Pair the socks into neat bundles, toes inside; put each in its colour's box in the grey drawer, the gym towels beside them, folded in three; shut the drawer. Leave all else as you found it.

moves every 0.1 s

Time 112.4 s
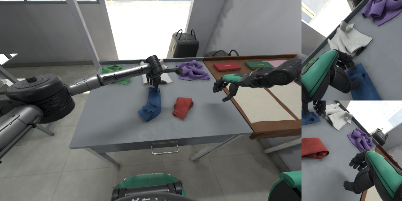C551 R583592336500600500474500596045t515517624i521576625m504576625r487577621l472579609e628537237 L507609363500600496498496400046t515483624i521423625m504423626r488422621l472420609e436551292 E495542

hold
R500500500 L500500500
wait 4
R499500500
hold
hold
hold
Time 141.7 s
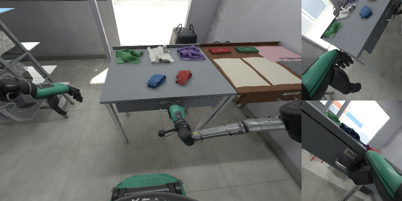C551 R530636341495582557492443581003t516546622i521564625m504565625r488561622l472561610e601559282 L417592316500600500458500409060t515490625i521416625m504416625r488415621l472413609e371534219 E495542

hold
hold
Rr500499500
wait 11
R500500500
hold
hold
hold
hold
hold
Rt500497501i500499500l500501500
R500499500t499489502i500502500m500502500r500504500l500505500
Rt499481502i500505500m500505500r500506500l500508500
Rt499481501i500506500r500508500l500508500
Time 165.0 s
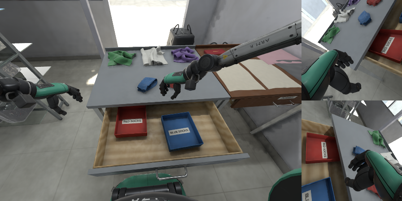C551 R521593335498600500418499557027t515526624i521568625m504568625r487569621l472570609e588489279 L417592316500600500458500409060t515490625i521416625m504416625r488415621l472413609e371534219 E495542

B502496500
B502495500
B502495500
B502495500
B502495500
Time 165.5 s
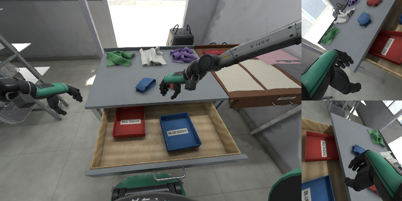C551 R521593335498600500418499557027t515526624i521568625m504568625r487569621l472570609e588489280 L417592316500600500458500409060t515490625i521416625m504416625r488415621l472413609e371534219 E495542

B502495501
B502495501
B502495500
B502495500
B503495500
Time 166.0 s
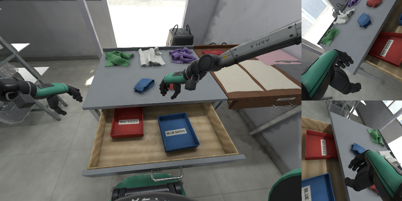C551 R521593335498600500418499557027t515526624i521568625m504568625r487569621l472570609e588489280 L417592316500600500458500409060t515490625i521416625m504416625r488415621l472413609e371534219 E495542

B503495500
B502495500
B502495500
B502496500
B502496501
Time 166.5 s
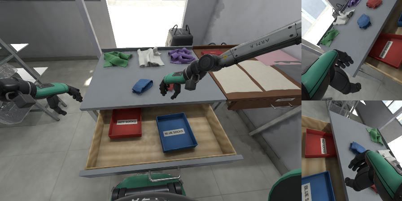C551 R521593335498600500418499557027t515526624i521568625m504568625r487569621l472570609e588489280 L417592316500600500458500409060t515490625i521416625m504416625r488415621l472413609e371534219 E495542

B501496501
B501496500
B501497500
B502497500
B501497500
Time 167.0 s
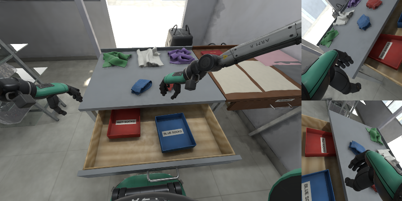C551 R521593335498600500418499557027t515526624i521568625m504568625r487569621l472570609e588489280 L417592316500600500458500409060t515490625i521416625m504416625r488415621l472413609e371534219 E495542

B501498500
B501498500
hold
hold
B500499500
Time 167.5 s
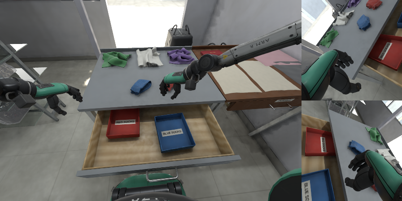C551 R521593335498600500418499557027t515526624i521568625m504568625r487569621l472570609e588489280 L417592316500600500458500409060t515490625i521416625m504416625r488415621l472413609e371534219 E495542

hold
hold
hold
hold
B499500500
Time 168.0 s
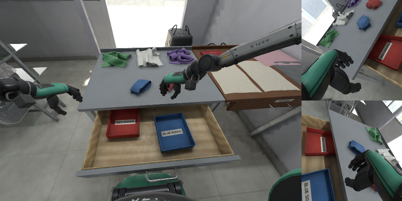C551 R521593335498600500417499556027t515526624i521568625m504568625r487569621l472570609e588489280 L417592316500600500458500409060t515490625i521416625m504416625r488415621l472413609e371534219 E495542

B493500500
B485500500
B484500500
hold
hold
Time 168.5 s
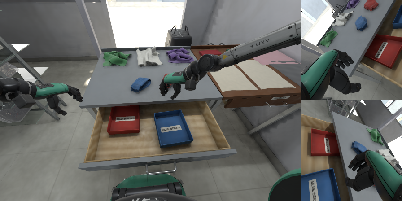C551 R521592335498600501417498556027t515526624i521568625m504568625r487569621l472570609e588490282 L417591316500600501458500409060t515490625i521416625m504416625r488415621l472413609e371534221 E495542

hold
hold
hold
hold
hold
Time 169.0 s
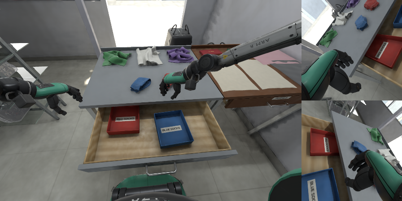C551 R521592335498600500417499556027t515526624i521568625m504568625r487569621l472570609e588489280 L417591316500600500458500409060t515490625i521416625m504416625r488415621l472413609e371534219 E495542

hold
hold
hold
hold
R502498500501500500500
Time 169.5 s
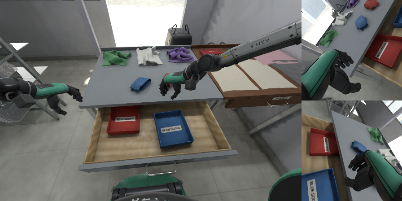C551 R521593335498600500417499556027t515526624i521568625m504568625r487569621l472570609e588489280 L417592316500600500458500409060t515490625i521416625m504416625r488415621l472413609e371534219 E495542

R505496503502500501500
R509493507503501502500
R513490510505502502500
R517487512507502502500
R521484513509502503500e519501484
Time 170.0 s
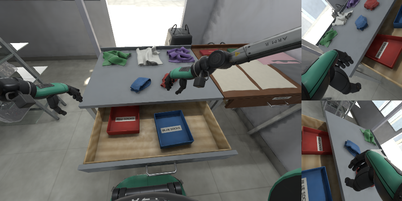C551 R528588340495599509419491558027t515526624i521568625m504568625r487569621l472570609e594490276 L417592316500600500458500409060t515490625i521416625m504416625r488415621l472413609e371534219 E495542

R525482514510503504500e523504481
R528480515512503504500e526507478
R530480515513504504500e528511475
R532481514514504505500e529516474
R532482513514505505500e530521472
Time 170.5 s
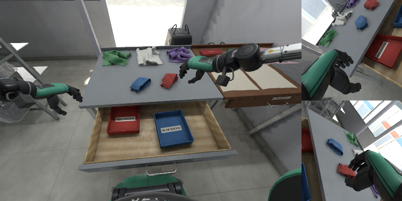C551 R543577348488594532425470559027t515526624i521568625m504568625r487569621l472570609e609495263 L417592316500600500458500409060t515490625i521416625m504416625r488415621l472413609e371534219 E495542

R532483512515505504500
R529486509515505504500
R525489507515506504500
R520493507514506503500e523543476
R516496507513506503500e519551480
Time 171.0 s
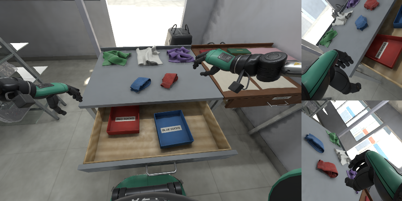C551 R556570354486581556434450556027t515526624i521568625m504568625r487569621l472570609e622512249 L417591316500600500458500409060t515490625i521416625m504416625r488415621l472413609e371534219 E495542

R514501509512508504500e515561483
R509507511509510504500e508560492
R504513514504511503500e501557499
R497518516499510502500e495554508
R488525514493508501500e490548516
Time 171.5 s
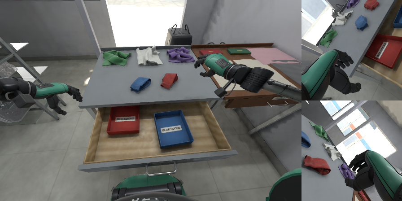C551 R559576361492576565448441562027t515526624i521568625m504568625r487569621l472570609e626542246 L417591316500600500458500409060t515490625i521416625m504416625r488415621l472413609e371534219 E495542

R477527511489504499500e485541523
R467528507487499497500e482534528
R457525504486495497500e479527533
R450521501486492496500e476521536
R447513500486489496500e474514538
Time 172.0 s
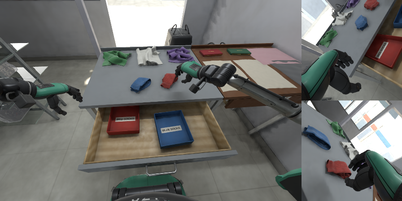C551 R538591363493590543441462571027t515526624i521568625m504568625r487569621l472570609e615560262 L417592316500600500458500409060t515490625i521416625m504416625r488415621l472413609e371534219 E495542

R447507499486488497500e472508539
R450501499487489497500e471502539
R453495500487490497500e470496538
R456490500488491498500e470491535
R460486499489492498500e471487531
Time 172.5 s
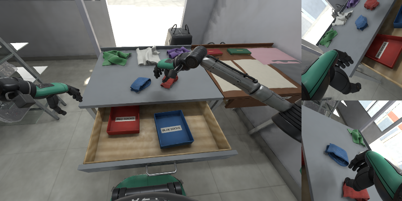C551 R512590362492598518426482565027t515526624i521568625m504568625r487569621l472570609e600560282 L417592316500600500458500409060t515490625i521416625m504416625r488415621l472413609e371534219 E495542

R464485497490492497500e472485528
R468484496492493497500e474485524
R473485496493494497500e476485520
R478485496494495497500e479484516
R482487496495495497500e482486513
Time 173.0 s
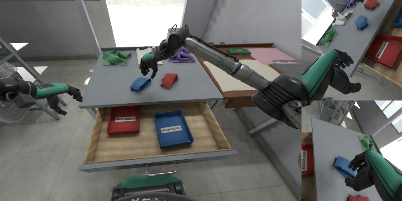C551 R497582360497600503418496557027t515526624i521568625m504568625r487569621l472570609e586552295 L417592316500600500458500409060t515490625i521416625m504416625r488415621l472413609e371534219 E495542

R485489496497496497500e486488510
R489492496498497498500e490491507
R494494498498499499500
R497497499
R500499499500500500500
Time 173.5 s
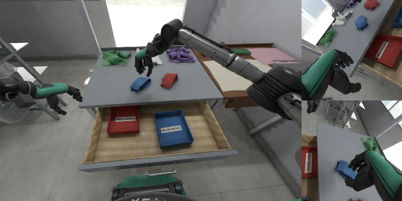C551 R493579358500600500416500555027t515526624i521568625m504568625r487569621l472570609e581548298 L417592316500600500458500409060t515490625i521416625m504416625r488415621l472413609e371534219 E495542

hold
hold
R500500500
R499500501t500494500i500506500m500506500r500506500l500506500
R498501503t500488500i500512500m500511500r500511500l500512500
R497502506t500483500i500516500m500516500r500514500l500516500
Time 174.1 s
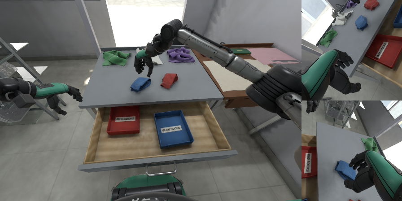C551 R493579359500600500416500555043t515518624i521576625m504576626r487576621l472579610e580548298 L417592316500600500458500409060t515490625i521416625m504416625r488415621l472413609e371534219 E495542

R496504508t500482500i500517500m500517500r500517500l501513500
R494505510t500482500i500518500m500518500r500518500l501512498
R494506512t500482500i500518500m500518500r500518500l500512496
R493507513t500486499i500510500m500514499l499510496
R493508513i500506500r500508500l499508496
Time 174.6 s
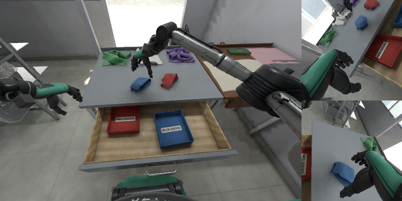C551 R489582365500600500416500554094t515492624i521601625m504602625r487601622l472598606e575548300 L417592316500600500458500409060t515490625i521416625m504416625r488415621l472413609e371534219 E495542

R493509512i500502500m500503500l499505497
R494510511
R495512510
R494513509
R495513509500500499500
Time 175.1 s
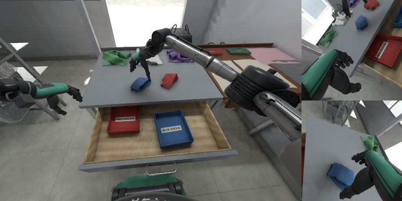C551 R486589371500600500416500554096t515490624i521603625m504604626r487604622l473599605e568550301 L417592316500600500458500409060t515490625i521416625m504416625r488415621l472413609e371534219 E495542

R496513508
R496514506
R497516504
R497515503
R499513502
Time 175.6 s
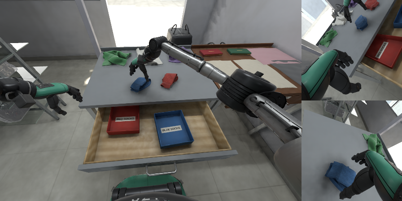C551 R484597374501600499416501554096t515490624i521603625m504604626r487604622l473599605e563552301 L417592316500600500458500409060t515490625i521416625m504416625r488415621l472413609e371534219 E495542

R499510501
R499506501
R499503500
R500501500
hold
hold
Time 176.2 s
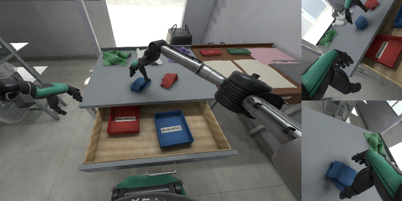C551 R484599374501600500416501554096t515490624i521603625m504604626r487604622l473599605e562554301 L417592316500600500458500409060t515490625i521416625m504416625r488415621l472413609e371534219 E495542

hold
R500502500
R500504500
R500507500
R500509500
R499512500
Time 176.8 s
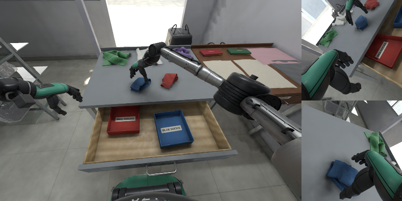C551 R484602374501600500416501554096t515490624i521603625m504604626r487604622l473599605e561555301 L417592316500600500458500409060t515490625i521416625m504416625r488415621l472413609e371534219 E495542

R499513500
R500513500e499502499
R500513500
R500512500
R499510499
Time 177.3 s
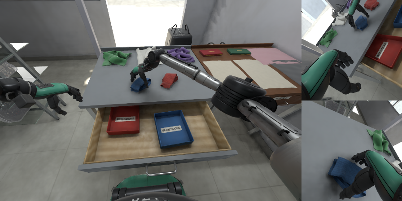C551 R484610374501600500416501554096t515490624i521603625m504604626r487604622l473599605e560557300 L417592316500600500458500409060t515490625i521416625m504416625r488415621l472413609e371534219 E495542

R499507499
R500504500
R500502500
hold
hold
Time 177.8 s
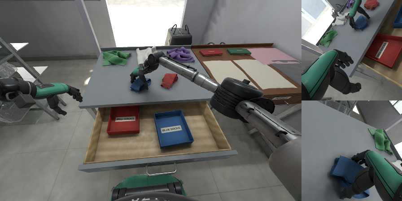C551 R484612374501600500416501554096t515490624i521603625m504604626r487604622l473599605e559558300 L417592316500600500458500409060t515490625i521416625m504416625r488415621l472413609e371534219 E495542

hold
hold
R501500500
R501501500
R500501500
R500501500
R500501500
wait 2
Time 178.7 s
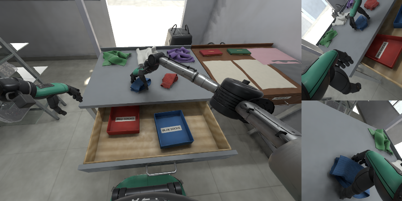C551 R484612375501600500416501554096t515490624i521603625m504603626r487604622l473599605e559558300 L417592316500600500458500409060t515490625i521416625m504416625r488415621l472413609e371534219 E495542

Rt500508501i500496500m500495500r500495500l500494503
R500501500500500500500t500514501i500490500m500489500r500489500l500489504
Rt500514501i500489500m500488500r500488500l500488503
Rt500511500i500489500m500488500r500488500l500490502
Rt500510500i500489500m500488500r500488500l500489500
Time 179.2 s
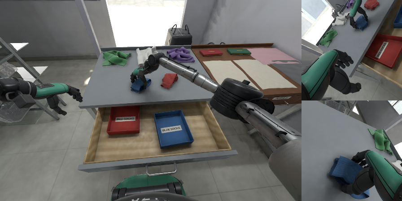C551 R484612375500600500416500554069t515506625i521589626m504592625r487589622l473585609e559558300 L417592316500600500458500409060t515490625i521416625m504416625r488415621l472413609e371534219 E495542

Rt500511500i500489500m500488500r500488500l500488500
R500501499t500510500i500489500m500488500r500488500l500489500
Rt500509500i500488500m500488500r500488500l500494500
Rt500509500i500488500m500488500r500488500l500495500
Rt500510499m500488500r500495500l500496500
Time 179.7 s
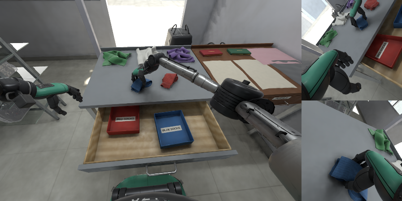C551 R484613374500600500416500554038t515519625i521571626m504574625r487570622l473571609e560559300 L417592316500600500458500409060t515490625i521416625m504416625r488415621l472413609e371534219 E495542

Rt500504499i500494499m500493500r500495500
Rt500505499m500495500
Rt500504500i500496500
Rt500503500
Rt500501500i500499500r500497500l500497500
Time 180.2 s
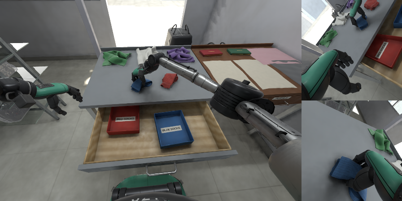C551 R484612374500600500416500554027t515525624i521568626m504567625r487567622l473569609e560558300 L417592316500600500458500409060t515490625i521416625m504416625r488415621l472413609e371534219 E495542

Rt501506499i500496499m500497500r500494500l500494500
Rt501510498i500493498m500496499
Rt501511497
Rt501509498i499494499m500497499r500498500l500498500
Rt500504499i500497500
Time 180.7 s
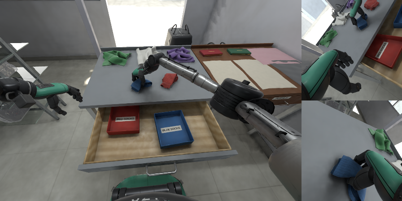C551 R484613374500600500416500554014t516534622i521563624m504563624r487561622l473563609e560559300 L417592316500600500458500409060t515490625i521416625m504416625r488415621l472413609e371534219 E495542

Rt500500501i500499500m500499500
Rt500498501r500498500l500498500
Rt500498501
Rr500498500
R500501500t500498501i500500501m500500501
hold
Rl500499500
R501501500m500498500r500498500l500498500
Ri500499500
Rt500501500
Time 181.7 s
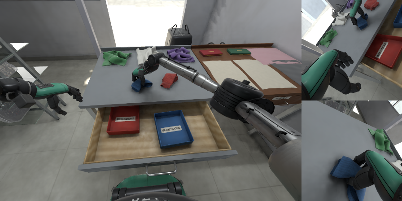C551 R484613374500600500416500554016t515531624i521562625m504561625r487557622l473559609e559558300 L417592316500600500458500409060t515490625i521416625m504416625r488415621l472413609e371534219 E495542

Rl500499500
Rr500499500
hold
Rm500499500l500499500
R500501500
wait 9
R501499500
R501497500
R500495500
R500493500r500499500
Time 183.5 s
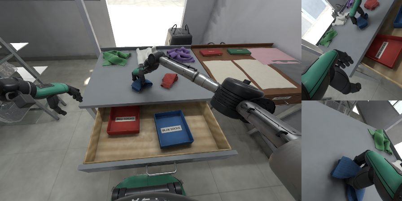C551 R484611374500600500416501554016t515530624i521562625m504560625r487556622l473558609e560558300 L417592316500600500458500409060t515490625i521416625m504416625r488415621l472413609e371534219 E495542

R500491500
R500490500
R500490500i500499500
R500491500
R500491500
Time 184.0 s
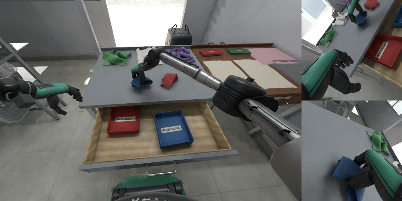C551 R484607374500600500416500554016t515530625i521562625m504560625r487555622l473558609e561556300 L417592316500600500458500409060t515490625i521416625m504416625r488415621l472413609e371534219 E495542

R500491500
R500490500l500499500
R500490500
R500491500
R500493500t500502500
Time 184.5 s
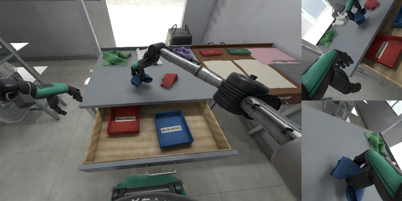C551 R484602374500600500416500554016t515530625i521562625m504560625r487555622l473557609e561555301 L417592316500600500458500409060t515490625i521416625m504416625r488415621l472413609e371534219 E495542

R500495499
R500497499i500499500m500499500
R501498500i500498500
Rr500499500
Rm500499500l499499500
Rt500502500
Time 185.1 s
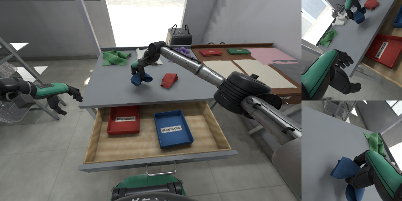C551 R484601374500600500416500554014t515531625i521561626m505559625r487555622l472557609e561554301 L417592316500600500458500409060t515490625i521416625m504416625r488415621l472413609e371534219 E495542

R500500499m500499500r500499499
R502499496500499500500i500498500l500499500
R505499492500498500500t500503499m499498500r500499500
R509499488500497500500r500499500l500499500
R513498484500496500500t500503499i500498499m500498500l500499500
